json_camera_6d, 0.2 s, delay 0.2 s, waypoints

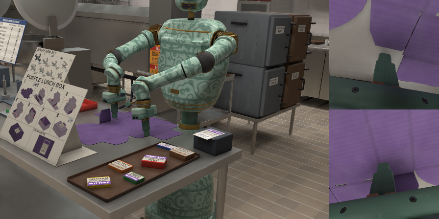R -243 30 1856, -2 96 27, -68 18 -71, 0. L -79 107 1685, 10 99 14, 69 -17 71, 0. Base. Camera 1498, 4 -96 -28
{"right": {"position": [-0.243, 0.030, 1.856], "rotation": [0.730, 0.203, -0.653, -0.683, 0.184, -0.706], "gripper": 0.000}, "left": {"position": [-0.079, 0.107, 1.685], "rotation": [-0.721, -0.030, 0.692, 0.686, -0.169, 0.707], "gripper": 0.000}, "base": [0.000, 0.000, 0.000]}

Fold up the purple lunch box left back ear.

{"right": {"position": [-0.256, 0.063, 1.847], "rotation": [0.728, 0.207, -0.653, -0.684, 0.174, -0.708], "gripper": 0.000}, "left": {"position": [-0.081, 0.117, 1.692], "rotation": [-0.721, -0.028, 0.692, 0.686, -0.168, 0.708], "gripper": 0.000}, "base": [0.000, 0.000, 0.000]}
